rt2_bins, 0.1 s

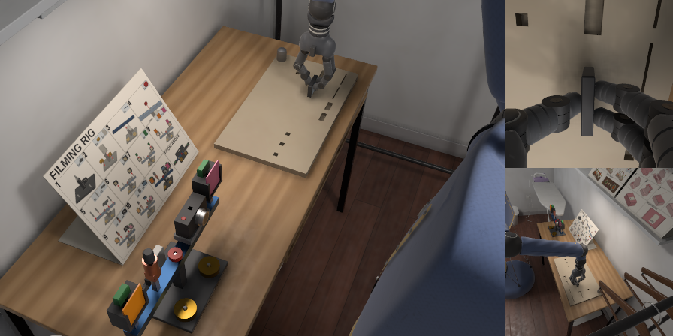R 752 -604 68, 0 1 -100, -96 -26 0, 7, tips 0 -17 176, 15 13 178, -15 14 177. Base. Camera 21 590 1156, 43 -52 -73, -77 -64 0

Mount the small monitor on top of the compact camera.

0 128 128 130 128 128 128 255 128 128 128 128 128 128 128 128 128 128 128 128
